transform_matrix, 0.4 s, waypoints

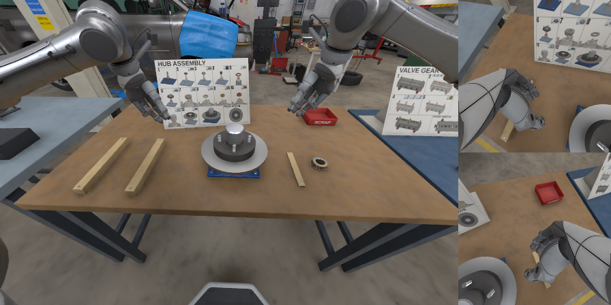R 595 -190 195, -16 51 -85, 58 -65 -50, 45, tips 13 18 134, 26 79 136, 6 79 135, -11 43 71. L 576 229 171, -16 -51 -84, -58 -65 50, 45, tips 13 -18 134, 26 -79 136, 6 -79 135, -11 -43 71. Base. Camera 139 3 415, 74 2 -67, 3 -100 0
right matrix: 0.800 0.579 -0.155 0.595 0.567 -0.646 0.511 -0.190 0.196 -0.497 -0.845 0.195; gripper: 0.045; thumb: 0.013 0.018 0.134; index: 0.026 0.079 0.136; middle: 0.006 0.079 0.135; ring: -0.011 0.043 0.071
left matrix: 0.801 -0.577 -0.160 0.576 -0.568 -0.646 -0.511 0.229 0.192 0.500 -0.845 0.171; gripper: 0.045; thumb: 0.013 -0.018 0.134; index: 0.026 -0.079 0.136; middle: 0.006 -0.079 0.135; ring: -0.011 -0.043 0.071
base: 0.000 0.000 0.000

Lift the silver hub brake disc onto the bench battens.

right matrix: 0.978 0.202 -0.056 0.568 0.181 -0.682 0.709 -0.187 0.105 -0.703 -0.703 0.151; gripper: 0.034; thumb: 0.014 0.023 0.134; index: 0.026 0.076 0.135; middle: 0.007 0.076 0.135; ring: -0.010 0.043 0.071
left matrix: 0.978 -0.200 -0.055 0.561 -0.179 -0.683 -0.708 0.200 0.104 0.703 -0.704 0.141; gripper: 0.034; thumb: 0.014 -0.023 0.134; index: 0.026 -0.076 0.135; middle: 0.006 -0.076 0.135; ring: -0.011 -0.043 0.072
